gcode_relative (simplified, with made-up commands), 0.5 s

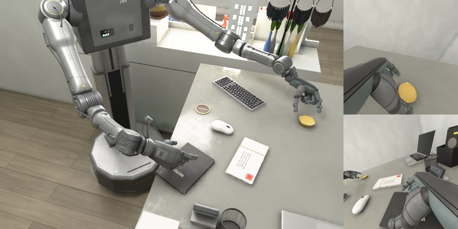R 782 15 89, -27 74 -62, 94 34 0, 62, tips 18 1 148, 18 110 149, 7 52 89, -12 48 79, -26 46 71. L 825 676 59, 63 -37 -68, -51 -86 0, 63, tips 18 0 148, 18 -110 150, 8 -52 88, -12 -48 79, -25 -46 71. Camera 1367 -369 944, -64 35 -69, 48 88 1

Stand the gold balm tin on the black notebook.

T1 G91 G1 X0.2 Y0.0 Z-0.3 A0.0 B0.0 C0.0 S62.3
T2 G91 G1 X18.0 Y-9.3 Z-33.8 A1.6 B3.3 C0.1 S62.8
